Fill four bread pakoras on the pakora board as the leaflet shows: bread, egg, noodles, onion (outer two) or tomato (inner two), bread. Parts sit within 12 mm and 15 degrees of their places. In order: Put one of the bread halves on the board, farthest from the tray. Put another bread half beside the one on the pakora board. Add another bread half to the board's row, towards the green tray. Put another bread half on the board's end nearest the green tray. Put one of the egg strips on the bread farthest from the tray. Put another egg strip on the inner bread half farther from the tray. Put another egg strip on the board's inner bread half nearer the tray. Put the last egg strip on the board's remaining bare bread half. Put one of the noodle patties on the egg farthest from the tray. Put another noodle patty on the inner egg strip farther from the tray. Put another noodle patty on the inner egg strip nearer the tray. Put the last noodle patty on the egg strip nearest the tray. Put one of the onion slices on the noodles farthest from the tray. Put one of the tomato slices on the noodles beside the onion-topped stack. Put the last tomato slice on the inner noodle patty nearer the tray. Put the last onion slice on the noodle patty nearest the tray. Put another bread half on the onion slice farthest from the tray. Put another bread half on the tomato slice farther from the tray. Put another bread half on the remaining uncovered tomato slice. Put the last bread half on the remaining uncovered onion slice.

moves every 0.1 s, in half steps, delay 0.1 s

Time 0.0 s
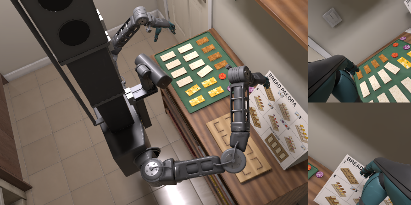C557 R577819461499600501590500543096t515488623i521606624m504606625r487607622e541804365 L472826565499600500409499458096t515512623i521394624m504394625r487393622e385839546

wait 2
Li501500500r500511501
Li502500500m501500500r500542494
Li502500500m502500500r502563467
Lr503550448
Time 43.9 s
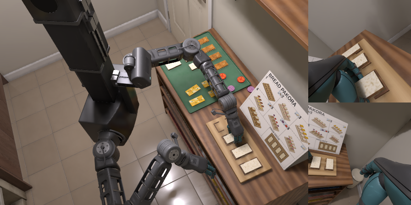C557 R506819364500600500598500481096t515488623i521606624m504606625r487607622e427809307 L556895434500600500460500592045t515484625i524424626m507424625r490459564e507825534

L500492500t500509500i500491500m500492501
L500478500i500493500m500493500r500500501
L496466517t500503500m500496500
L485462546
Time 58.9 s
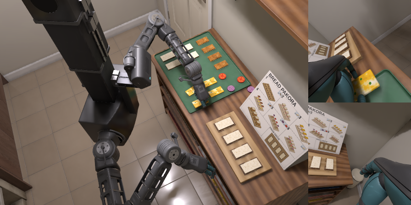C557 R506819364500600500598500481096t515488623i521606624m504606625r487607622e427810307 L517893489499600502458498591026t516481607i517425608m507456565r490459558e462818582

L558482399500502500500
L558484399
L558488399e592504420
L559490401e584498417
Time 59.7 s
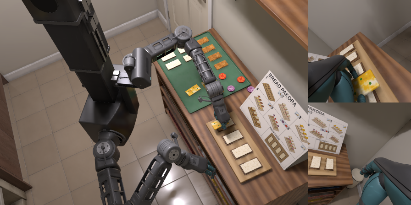C557 R506819364500600500598500481096t515488623i521606624m504606625r487607622e427810307 L541887448499600502460498591026t516481607i517425608m507455564r490458557e499820551

L558500399
L559502401e538508392
L559504401500502500500e530506388
L559506401e522512383
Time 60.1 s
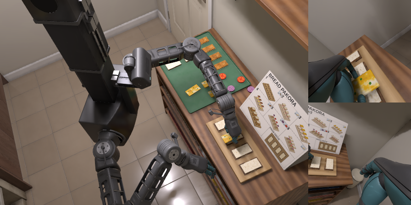C557 R506819364500600500598500481096t515488623i521606624m504606625r487607622e427810307 L553887428499600502460497592026t516481607i517425608m507455564r490458557e509823530

L559510401e512516380
L556512404
L553516414
L546516425499500496500
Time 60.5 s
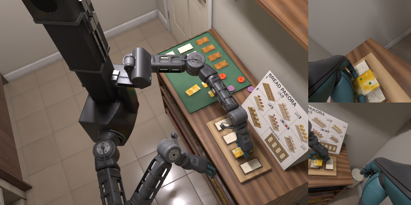C557 R506819364500600500598500481096t515488623i521606624m504606625r487607622e427810307 L566889405498600502461497592026t516481607i517425608m507455564r490458557e511827499

L539520440
L529526457
L518526474
L509524490
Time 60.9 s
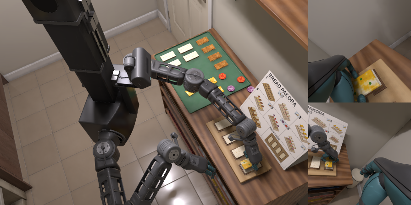C557 R506819364500600500598500481096t515488623i521606624m504606625r487607622e427810307 L573894394499600502461498592026t516481607i517425608m507455564r490458557e506830481

L506516498
hold
hold
hold
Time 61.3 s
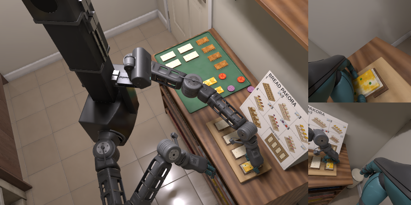C557 R506819364500600500598500481096t515488623i521606624m504606625r487607622e427810307 L573896393499600502461498592026t516481607i517425608m507455564r490458557e505831479

hold
Lt501498499i500503499
Lt500499500i500501500
Lt499501500i500499500
